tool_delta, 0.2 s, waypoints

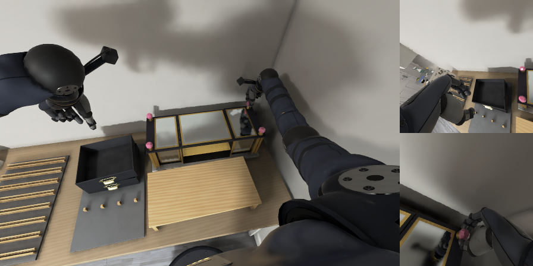R 252 623 680, 0 99 -11, 3 11 99, 20, tips 15 30 124, 24 65 125, 5 65 125, -10 40 62, -21 40 56. L -297 353 316, 0 100 -1, 82 0 -57, 29, tips 15 -25 124, 24 -68 125, 7 -69 125, -10 -40 66, -21 -39 60. Base. Head -25 52. Camera 828, 0 79 62, 100 0 0

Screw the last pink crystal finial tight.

R501500499500505547485t502519494i499492498m500491497r500500497l500500498 L500500500500500500501t500500500i500500500m500500500r500500500l500500500 B500500500
